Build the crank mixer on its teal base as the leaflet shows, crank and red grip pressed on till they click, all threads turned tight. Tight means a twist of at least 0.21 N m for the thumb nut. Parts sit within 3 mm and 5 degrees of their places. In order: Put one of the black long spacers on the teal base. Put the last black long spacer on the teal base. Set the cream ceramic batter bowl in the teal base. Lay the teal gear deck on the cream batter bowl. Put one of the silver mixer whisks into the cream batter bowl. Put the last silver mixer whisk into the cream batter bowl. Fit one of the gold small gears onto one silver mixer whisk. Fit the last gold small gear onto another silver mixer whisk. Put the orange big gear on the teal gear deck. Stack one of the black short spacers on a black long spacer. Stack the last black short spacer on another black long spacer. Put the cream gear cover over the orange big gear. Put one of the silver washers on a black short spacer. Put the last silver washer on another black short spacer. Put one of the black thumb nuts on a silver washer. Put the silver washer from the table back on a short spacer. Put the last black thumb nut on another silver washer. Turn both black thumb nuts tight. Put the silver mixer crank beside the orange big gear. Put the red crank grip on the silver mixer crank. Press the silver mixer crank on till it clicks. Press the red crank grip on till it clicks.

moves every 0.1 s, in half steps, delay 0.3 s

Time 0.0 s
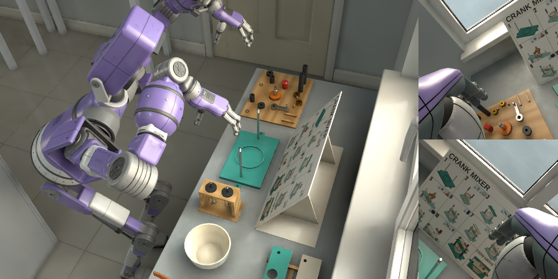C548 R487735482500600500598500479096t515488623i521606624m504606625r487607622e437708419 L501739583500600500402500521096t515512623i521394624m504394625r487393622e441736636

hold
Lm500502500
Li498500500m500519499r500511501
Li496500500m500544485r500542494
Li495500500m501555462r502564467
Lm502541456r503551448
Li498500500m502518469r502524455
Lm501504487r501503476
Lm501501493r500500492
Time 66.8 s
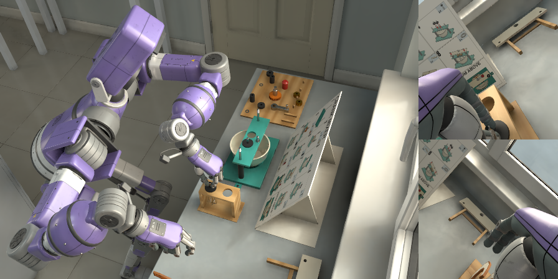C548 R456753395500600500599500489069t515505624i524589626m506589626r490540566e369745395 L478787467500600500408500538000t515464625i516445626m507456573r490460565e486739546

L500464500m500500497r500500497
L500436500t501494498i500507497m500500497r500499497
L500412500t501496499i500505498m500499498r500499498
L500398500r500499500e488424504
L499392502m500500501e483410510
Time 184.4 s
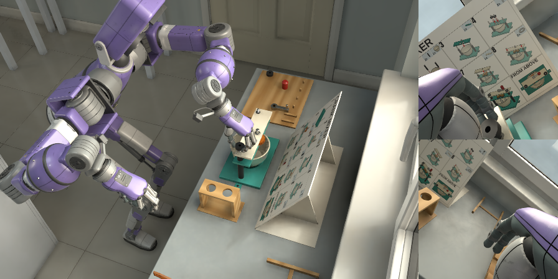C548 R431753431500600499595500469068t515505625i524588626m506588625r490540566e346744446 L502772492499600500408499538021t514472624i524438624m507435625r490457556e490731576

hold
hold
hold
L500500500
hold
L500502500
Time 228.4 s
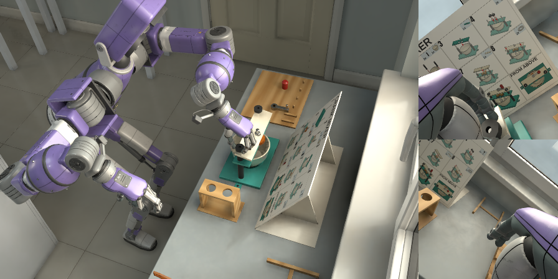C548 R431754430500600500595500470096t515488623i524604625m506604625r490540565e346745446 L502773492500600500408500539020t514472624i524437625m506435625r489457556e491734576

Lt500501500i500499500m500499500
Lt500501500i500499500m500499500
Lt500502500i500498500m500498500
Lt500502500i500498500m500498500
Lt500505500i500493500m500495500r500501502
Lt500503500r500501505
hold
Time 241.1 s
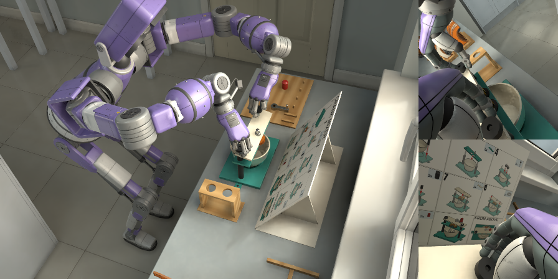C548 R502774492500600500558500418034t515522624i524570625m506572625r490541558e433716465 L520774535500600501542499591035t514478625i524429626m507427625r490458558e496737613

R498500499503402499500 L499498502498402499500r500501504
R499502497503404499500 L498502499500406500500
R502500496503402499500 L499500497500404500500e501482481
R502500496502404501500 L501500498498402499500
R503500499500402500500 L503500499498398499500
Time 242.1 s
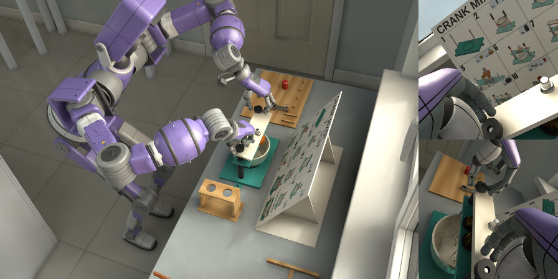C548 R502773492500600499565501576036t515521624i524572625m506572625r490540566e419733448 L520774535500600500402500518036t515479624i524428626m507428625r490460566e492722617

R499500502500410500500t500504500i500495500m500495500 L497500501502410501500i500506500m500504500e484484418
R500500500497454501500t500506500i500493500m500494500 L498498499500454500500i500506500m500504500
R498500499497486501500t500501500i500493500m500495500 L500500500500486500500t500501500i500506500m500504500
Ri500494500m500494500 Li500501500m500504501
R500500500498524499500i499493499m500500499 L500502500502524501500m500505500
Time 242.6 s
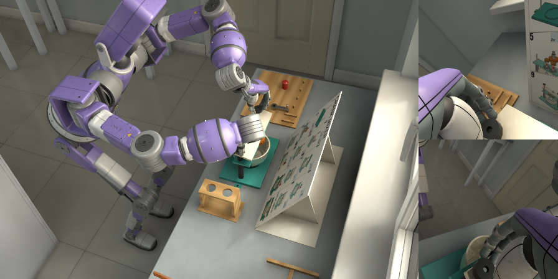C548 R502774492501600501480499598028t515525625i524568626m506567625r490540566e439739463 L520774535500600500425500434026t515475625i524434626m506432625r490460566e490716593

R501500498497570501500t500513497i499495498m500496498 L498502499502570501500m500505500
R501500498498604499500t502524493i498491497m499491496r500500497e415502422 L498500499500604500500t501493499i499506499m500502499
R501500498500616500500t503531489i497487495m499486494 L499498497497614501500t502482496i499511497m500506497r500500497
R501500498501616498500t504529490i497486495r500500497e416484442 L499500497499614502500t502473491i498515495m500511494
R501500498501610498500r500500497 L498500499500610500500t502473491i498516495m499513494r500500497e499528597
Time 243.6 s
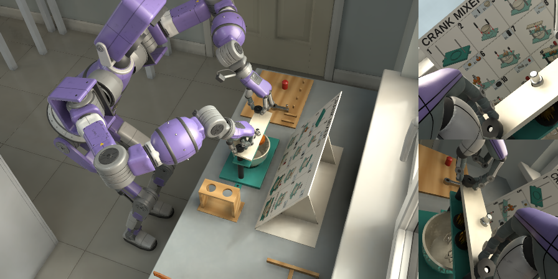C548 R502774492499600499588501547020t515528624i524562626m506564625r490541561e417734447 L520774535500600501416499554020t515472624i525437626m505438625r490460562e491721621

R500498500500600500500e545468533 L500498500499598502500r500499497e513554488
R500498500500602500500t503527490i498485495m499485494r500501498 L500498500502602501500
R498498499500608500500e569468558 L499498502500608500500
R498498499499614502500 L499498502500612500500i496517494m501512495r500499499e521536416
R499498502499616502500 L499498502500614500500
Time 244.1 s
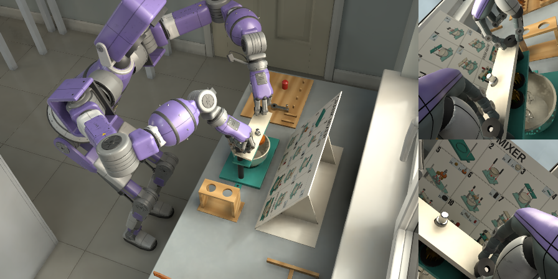C548 R502774492500600501592500462020t515528624i524562626m506564625r490542557e420726450 L520774534500600500488500599019t515472624i526437626m505438625r490459557e492732628

R499500502499618502500e570472587 L499500502500618500500e506500379
R497498501497594501500t501516496i498492498m500492497e548460578 L499498502500596500500t501485496i497510497m500508497
R497498503497552501500t500501500i500499500m500499500 L498498504501552498500t500498500i500501500m499501500
R499498502500518500500t500499500i500501500m500501500 L501498503501518498500t500501500i500499500m499500500
R499500502t500499500i500501500m500501500 L501500503t500501500i500498500m499499500
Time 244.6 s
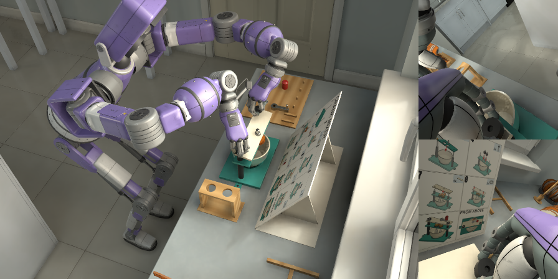C548 R503774492500600501517501401020t515528624i524562626m505564626r490542556e438720468 L520774534499600500577501564020t515472624i526437626m506438625r490458556e497739605

R499500502500476500500t500498499i500502499m500501499e487492488 L501500503503476499500t501501499i500498499m500498499
R499500502500432500500i500502499m500502499 L501502503503432499500t500502499i500498499m500498499
R499500502500400500500t500493499i500509499m500507499r500499503e440494435 L501500503501400498500t500507499i499491499m501492499r500501504e496498615
R500498500500386500500t500495500i499508500r500499505 L499498502498384499500t500505501m501492500r500501505
R498500499500388500500t500497500i499505500m501504500r500499505e426514427 L498498499498386499500t500503501i498495500r500501506
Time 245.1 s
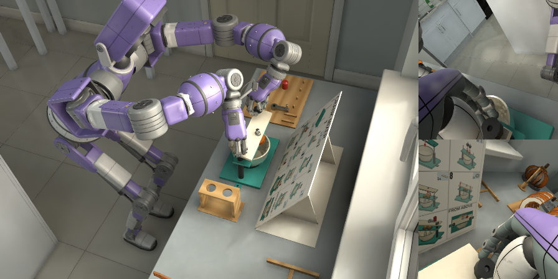C548 R503774492500600500514500401025t515525624i525565626m506566626r490542556e440716473 L520774534500600501579500561025t515474624i526434626m505435625r490458556e496738599

R498502499500394500500r500499506 L498502499497394501500i499500500m500498500r500501506
R501500498502398501500t500501500r500499505 L498500499496398500500t500499500e480462554
R501500498502402501500r500499504e445534454 L498500499498402499500m500501500r500500503
R501500498503404499500r500500502 L500498500498404499500i500501500
R501500498503406499500 L501498498498404499500r500500501e497474490
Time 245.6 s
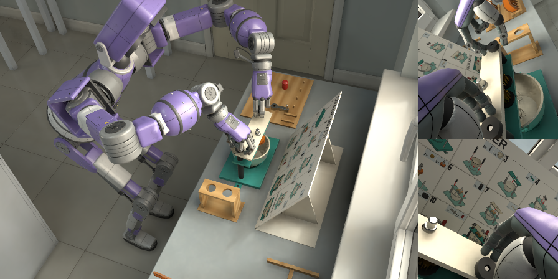C548 R502774492500600499590500457037t515520624i524573625m506573625r490541563e424718455 L520774535500600501492499600038t515480625i524427625m506427625r490460564e493735625

R501500498500406500500 L501502498497404501500e507490468
R503498499501402498500e512558492 L501500498499400502500
R503500499501398498500 L500500500500398500500
R501504498502394501500e554562520 L501498498501394498500
R500502500500390500500 L501500498500388500500e503476402
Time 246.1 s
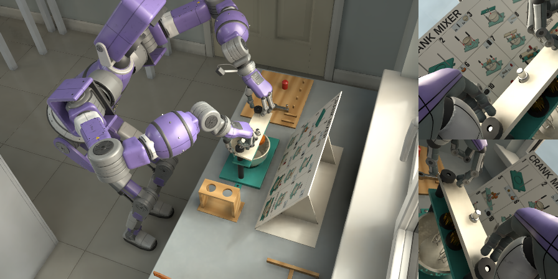C548 R502773492500600499591501541036t515521624i524573625m507573625r490540566e415727447 L520774535500600500419500559036t515479625i524428625m506428625r490460566e491726626

R500502500500386500500t500502500i500497500m500497500 L500502500502386501500t500496500i500503500m500503500e497476391
R502498501498386499500t500504500i500495500m500495500 L500498500502386501500t500494500i500504500m500505500e490478392
R499502502500396500500 L497502501502396501500i500504500e484480403
R499500502500432500500t500504500i500495500m500495500 L498500499502432501500t500495500i500504500m500505500
Ri500495500m500495500 Lt501500500i500504500m500505500
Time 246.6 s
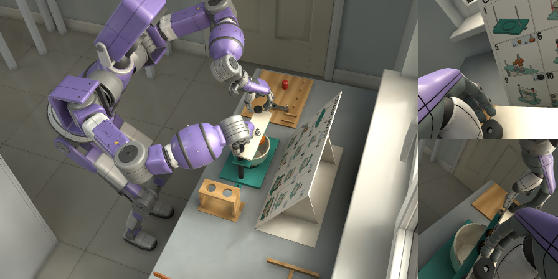C548 R502774492500600501518499598034t515522624i524571625m507571625r490540566e429739454 L520774534500600499406500466033t515477625i524429625m506429625r490460566e493720604

R500498500496496500500t500498500i500495500m500495500 Lt501500500i500504500m500505500
R502500501497510501500i500495500m500495500 L500500500500510500500i500504500m501500500
R503500499497550501500i500495500m500501500 L500500500500550500500t500497500i499500500m500501500
R501500498498592499500t500506499i499498499m500498499 L500500500500592500500t501488497i499503499m500504498r500500499
R499500497498614499500t501516497i498493498m499493497r500500498e405500420 L498500499500614500500t502480494i499507497m499509496r500500497
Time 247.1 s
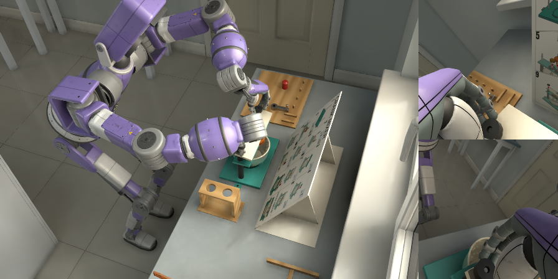C548 R502774492500600500478500598025t515523624i524564626m507564625r490540566e440739465 L520774535500600500426500433025t515475625i524435625m506435626r490460566e491717591

R499500497501618498500t502525493i498488496m499487495r500500497 L499500502500616500500t501473490i499512496m499513494
R501500498503610499500t502524492i498486495m499486494e420474452 L501498503499608502500m499513494r500500497
R501500498503604499500t502524492i498485495m499485494r500500497 L502498501499602502500t499475491i498512497m500514495r500500497
R501500498501604498500r500500497 L502498501500602500500
R498500499501602498500t502524492 L501498503498600499500r500500497
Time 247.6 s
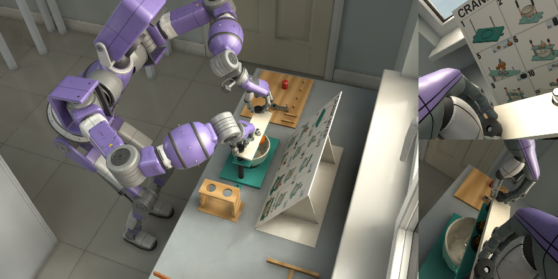C548 R502774492500600499558501582021t515527624i524562626m506564625r490540563e424739450 L520774534500600500400500510020t517471624i524436625m506436625r490460563e492719610

R498500499501602498500i497487495r500500497 L501498503497602501500
R498500499500600500500e518462518 L502498501499598502500t498475491i498512496r500499497
R498500499498596499500 L502500501499596502500e504526500
R498500499498598499500i498486495r500501498 L502498501499598502500
R498500499500598500500e560470548 L502498501499598502500t498475491r500499498
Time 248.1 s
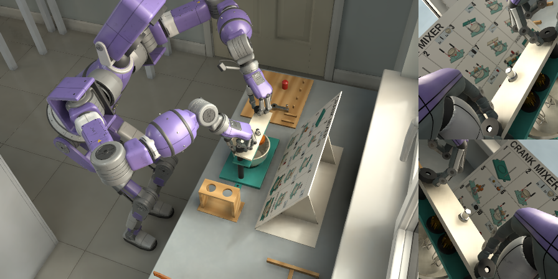C548 R502774492500600501600500505020t515528624i524562625m505564626r490540559e416730447 L520774535500600501447500585020t517471624i524436625m506436626r490460559e491727628

R498500499500604500500 L504498502499602502500
R498500499497612501500m500484493r500501499 L502498501500610500500
R497500501499616502500e576484579 L502500501500616500500
R497500501499614502500e563462589 L502498501499614502500
R497498503497582501500r500501499e543460574 L500498500499582502500t496475491m500514494r499499500
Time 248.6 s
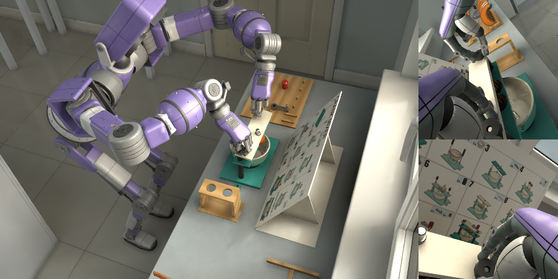C548 R503774492500600501574500432020t515528624i525562625m505564626r490541557e428723457 L520774535500600501522499597020t517471624i524437625m506436626r490458556e494735621

R498498504497538501500 L500498500501538503500
L500498500502510501500
R498498504500502500500 L501498498
hold
hold
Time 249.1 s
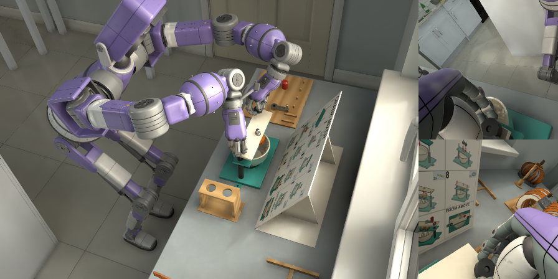C548 R503774492500600500504500400020t515528624i525562625m505564626r490543556e441717474 L520774535500600500585501553020t515471624i524437625m507435626r489457556e496737599

R500500500500500500500 L500500500500500500500
hold
hold
hold
R500500500 L500500500500500500500
hold
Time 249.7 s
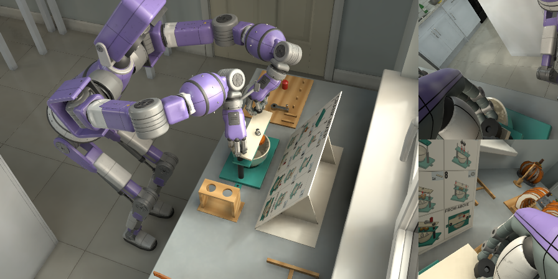C548 R503774492501600500503500400020t515528624i525561625m505564626r490543556e441717474 L520774535500600500585500552020t514471624i524437625m507435626r489457556e496737598

Lt500476491i498510496m498516493
hold
Rt502523492m500485493 Lt501477492m499515493
Rt501511497i498494498m501493497 Lt500489497i499505499m500507497
R499498502t500499500i500501500m500500501 L503498497t500501500i500500501m501500500
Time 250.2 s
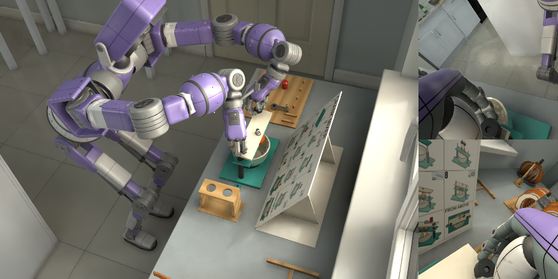C548 R503774492500600500503500400020t515528624i525561625m505564626r490543556e441717474 L520774535500600499585500552020t514471624i524437625m507435626r489457556e496737599

R498498504m500501500 L503498497502500501500i500499500m501499500
R498500504t500499500i500501500m499501500 Lt500502500i500499500m500499500
R499502502500470500500t500498500i500501500m500501499 L501500498500470500500t499502500i500499500m500499500
R500500500500426500500t500497500i500502500m500502500 L501500498500424500500t499503500i500498500m500497500
R500498500500396500500t500494500i499509499m500507499r500498504e437496431 L500500500500394500500t500506500i499494500m500494500r500502504e495496617
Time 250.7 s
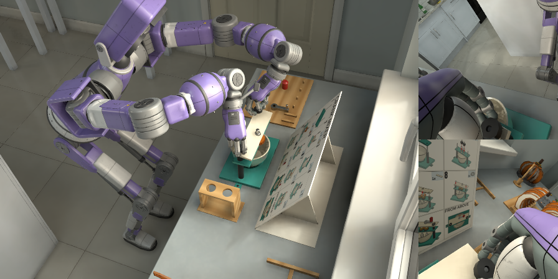C548 R502774492500600500503500400024t515526624i525564626m505566626r490543556e441717474 L520774535500600500586500552024t514473624i524435625m507433626r489457556e496737598

R498500499500384500500t500496500m501506499r500497506 L499500502500382500500t501505500i499493499r501503506
R498500499500388500500i499506500r500497507e426514428 L497500501497386501500t501503500i499493499m499498499r501503507
R500500500502396501500i500501500m501501500r500499506 L498498499497394501500i500497500r500501506e477460573
R500500500502400501500r500500504 L498498499497398501500i500501500r500500504
R499500497501404498500t500501500r500501503 L498498499497404501500
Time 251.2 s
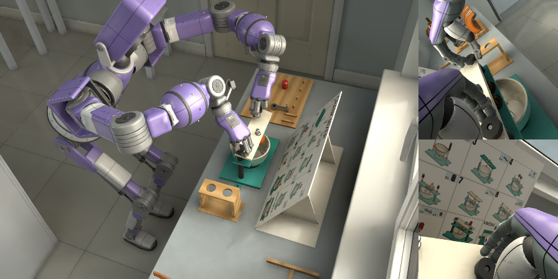C548 R502774492500600500571500429036t515521624i524572625m506572625r490540560e430717461 L520774535501600502527498596036t514479624i523428625m507427626r490460561e495736618

R501500498501406498500e458532465 L498500499497406501500
R501500498502406501500 L501500498500406500500e499476487
R503500499502406501500 L501500498500404500500
R503500497500402500500e513552495 L503502499498400499500
R503502499500398500500 L503500499498396499500
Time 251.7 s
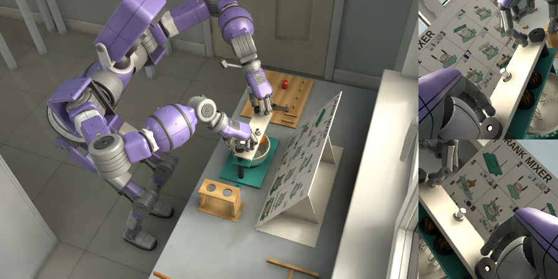C548 R502774492500600499599500510036t515521624i524572625m506573625r490540566e416724449 L520774535500600501442499582037t514479624i523427625m506428625r490460565e490726629

R500502500500396500500e556566521 L501500498500394500500
R500500500500388500500 L502498501502388501500
R499504497500384500500t500502500i500497500m500496500 L500500500502384501500t501496500i500502500m500503500e495474390
R502502501500384500500t500503500i500496500m500495500 L500502500502386501500t501495500i500503500m500504500
R501500503500400500500i500496500m500495500 L498498499503400499500i500503500m500504500e486488403
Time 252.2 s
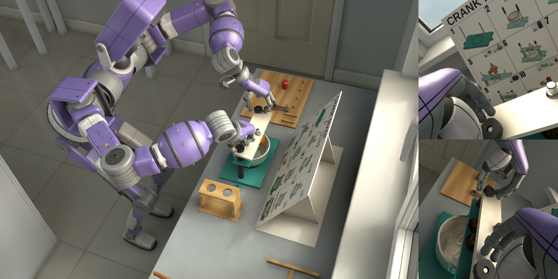C548 R502773492500600499553501585036t515522624i524572625m506573625r490541566e421736449 L520774535500600499400500504037t514479624i523427625m506428625r490460565e492720614

R499498502499440502500t500503500i500496500m500495500 L498500499502438501500t500496500i500503500m500504500e486486440
R498498499497480501500t500499500i500496500m500495500 Lt500496500i500503500m500504500
Rt500498500i500496500m500495500 Lt500501500i500503500m500504500
R502500501498512499500i500496500m500495500 L500500500500514500500i500503500m500504500
R503502499497554501500i500496501m500501500e454500455 L500502500500556500500i500503501m500499500
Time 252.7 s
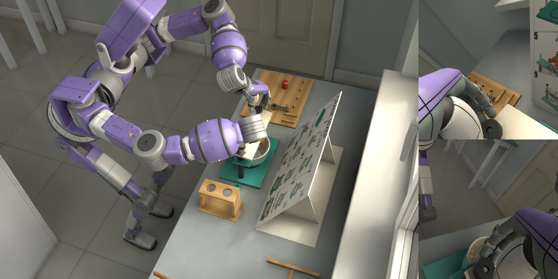C548 R502774492500600501479499598027t515524624i524567625m506566625r490541566e440740465 L520774535500600500427500432027t515475624i523431625m506433625r490460565e490716591

R499502497497594501500i500496500 L500500500500594500500i500503501
R497500497500612500500t500506499i499497499m500495498 L498498499500610500500i500504500
R501500498501614498500t501517497i498493497m500489496r500500497e409486437 L500500500499612502500i500506500
R503500497501610498500t502525493i497489496m499484494 L500502500499608502500t500492499i500505499m500504499
R502500496501604498500t502524493i498488496m499485494r500500497 L498502499498602499500t501482496i499510497m500509497r500499498
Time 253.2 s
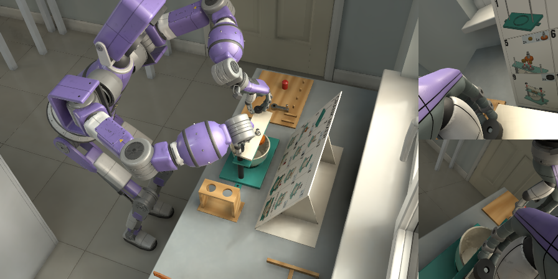C548 R502774492499600499523501597027t515522624i525563626m506566626r490541566e433740457 L520774535500600501404500472027t515476624i523435626m506433625r490460565e491715599

R499500497501602498500t502524492i498486495m499484493r500500497 L497502501500600500500t502474491i498514494m500512495r500500497
R499500497501600498500e478462495 L499500502499600502500t502475491i498515494m500511495r500500497
R499500497501602498500r500500497 L502500501499600502500t501475491i497516494m500513495r500500497e496532542
R499498497501598498500r500500497 L502500501497596501500i497516495r500500497
R498498499500600500500 L502500501499598502500e513554501
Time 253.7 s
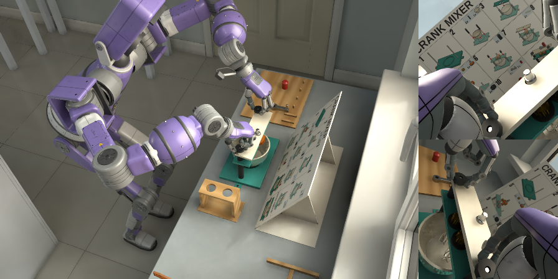C548 R502774492499600500593501537020t516527624i525562625m506564626r490541562e416734447 L520774534500600501422499562020t516472624i524437626m506436625r490460563e491721623

R498500499500600500500r500501497 L502500501499598502500r500499497
R498500499498604499500 L502500501499604502500
R498498499497612501500e575478565 L501500503499612502500
R498498499499616502500t501522493m499483493r500501499e576478574 L502500501499614502500m499512495r500499498
R497500501499616502500e570472583 L502500501499614502500
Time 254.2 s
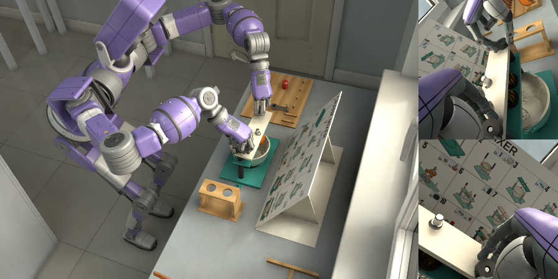C548 R503774492500600501587500451020t516528623i525562625m506564626r490541557e422725452 L520774534500600501499499600020t517472624i524437626m507436625r490459559e493733627

R497500501497608501500t500517495i497490497m500487495e558460586 L500500500502608501500t500481494i498512496m499509496
R497498503497572501500t500506499i499497499m501496499 L500500500502572501500t499494499i499504499m500503499r500500501
Rt500499500i500501500m501501500r500499501 L500500500502528501500t500501500i500499500m501500500r500501501
Rt500499500i500501500m500501500 Lt499501500i500499500m501499500
R499500502500492500500t500498499i500501499m500501499 L499500502500492500500t499502500i500499500m500498500
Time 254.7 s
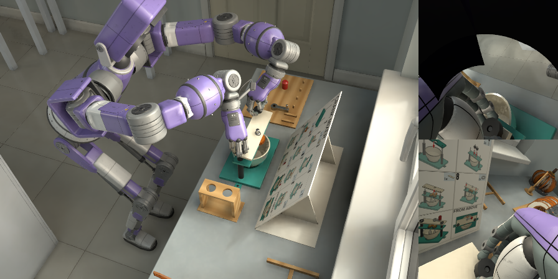C548 R503774492500600500508500400021t516527624i525562625m506563626r490542556e440718471 L520774534500600500583500556020t517472624i524437626m506436625r490458557e496738602

R500500500500454500500i500501499m500501499e476488475 L501502503500452500500t499502500i500498500m500498500
R500500500500412500500t500495500i500506499m500506499r500500501 L502502501500410500500t499505500i500493500m500494500r500500502e502500600
R497500501500388500500t499496501i499508500m500508499r500499505 L499500502500386500500t499505500i499491499m500493500r500501505
R497500501500384500500i499506501m500506500r500499506e425510424 L498498499499384502500i499493498m499494500r500501506
R501500498500390500500i499502501m500502500r500499506 L502498496497388501500t499501500m499499500r500501505
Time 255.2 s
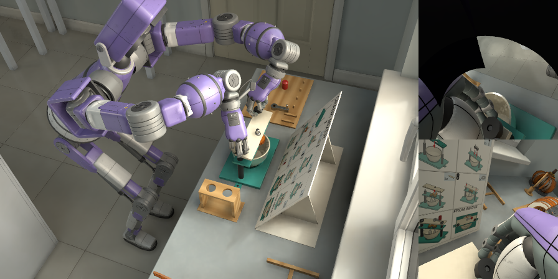C548 R503774492500600500524500403026t516525623i526565625m506567626r490541557e439717471 L520774535501600500572499569027t517475624i524432626m507432625r490459558e496738602

R503500497500398500500i499500500m500499500r500500504 L509498493496394498500r500500503e479464563
R503504497500530500500r500500503 L508502497500530500500i495495500r500500502e507510477
Re541480538 Li499501501
Li500503501r500500501
L496498500i501504501
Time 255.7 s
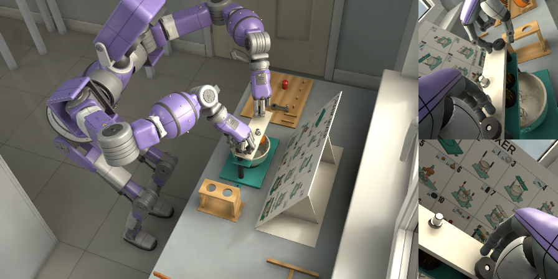C548 R502774492499600500591501459037t516521624i524572625m506573625r490540565e422719454 L520774535500600502489498599038t516479624i524425624m506427625r490460565e493734626

hold
hold
R502500501500546500500t500501500i500499500m500499500 L502500501499542502500t500499500i500503500m500501500
R502500501500590500500t500504500i500496500m500495500e561490562 L500500500499586502500t500496500i500506500m500505500
R502502501500610500500 L501502498499608502500
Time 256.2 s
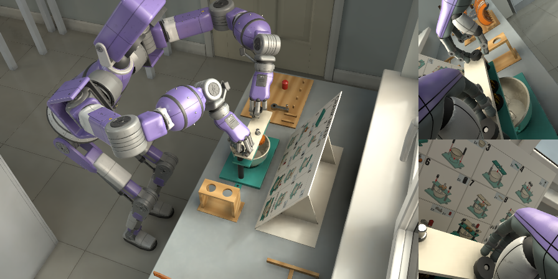C548 R502774492500600500574500433036t515521624i524572625m506573625r490540566e427717459 L519775535500600502524498597036t515479624i524428625m506428625r490460566e495736621

R500502500500604500500t499499500i500501500m500501500 L500502500501602503500t499501500i500497500m500498500
R499500502499570502500 L498500499501568503500
R499498502497528501500e516498524 Lm500494500
R498498499t500499500 L501500498
R496500498500490500500 L502502494501492498500
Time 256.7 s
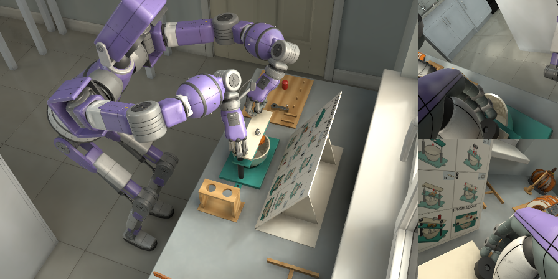C548 R502774492500600501507501400032t515523624i524570625m506570625r490540566e439717471 L519775535499600502582500557031t515477624i524431626m506430625r490460566e497739602

R500502496502452501500 L502502494501452498500e502496553
R501500498500410500500 L501502498501410498500m501499501
R497498501500388500500 L499500502501388498500
R497500501500384500500e423512423 L499502502501384498500m500500501e486486609
R501502498503392499500 L503500499499390497500m500501501
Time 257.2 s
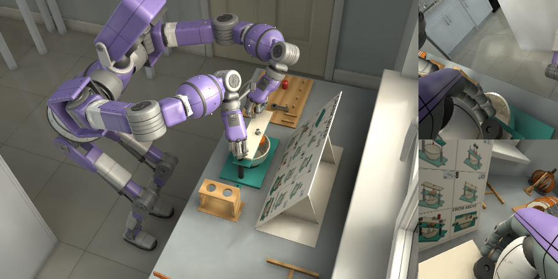C548 R502774492499600500523500403035t515521624i524572625m506572625r490540566e439716472 L520775534500600503572498569036t515479624i524428626m506426625r490460566e496738601

R501502498503396499500 L508502497497392497500
R503502497502400501500e441528450 L515502495498396495500i497497500e480460537
R503502497502402501500 L505502498499400497500i498497500m499501500e488456514
R501498498503404499500 L499500502499402497500
R500498500503402499500 L500500500499402497500e502478475
